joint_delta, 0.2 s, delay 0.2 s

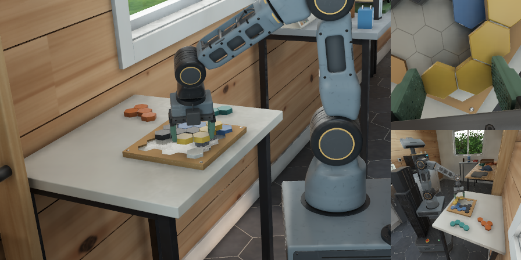R joints 4 -4 126 -21 55 87, 390 -78 63, 7 -29 -95, -98 -18 -1, 78. Torso joints 331. Camera 221 1364 654, 10 -92 -37, -99 -8 -7

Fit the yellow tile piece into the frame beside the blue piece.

R504511501494503538490
